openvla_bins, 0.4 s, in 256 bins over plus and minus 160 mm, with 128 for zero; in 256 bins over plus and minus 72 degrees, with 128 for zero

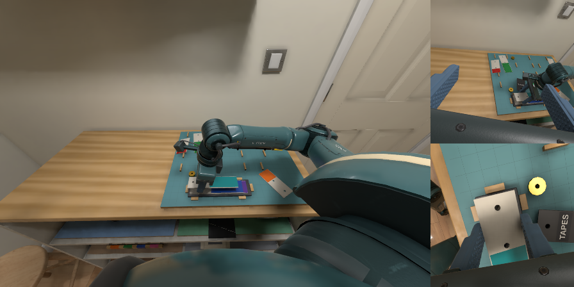R -48 127 482, -23 71 67, -1 -69 73, 48. L -276 -41 118, 25 -25 94, 97 14 -22, 110. Base. Head -31 40. Camera 467, 0 -77 -64

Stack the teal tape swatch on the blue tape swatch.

128 134 133 126 128 128 83 128 128 128 128 128 128 255 128 128 128 128 128
